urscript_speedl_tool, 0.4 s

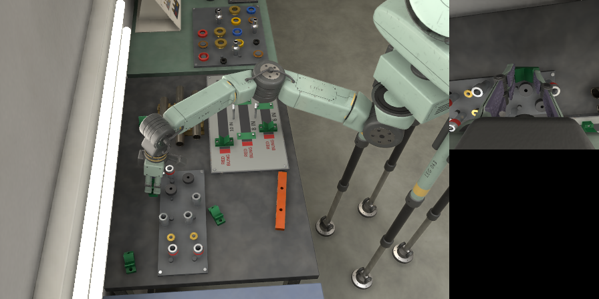R -218 1102 703, -17 99 0, 5 1 100, 34. Base. Camera 1165, -1 80 60, 100 1 0

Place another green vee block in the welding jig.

speedl(in_tool([-0.097, 0.181, -0.095, -0.11, -0.03, 0.68]), a=5)
rq_move(255)
set_base([0.000, 0.000, 0.000])
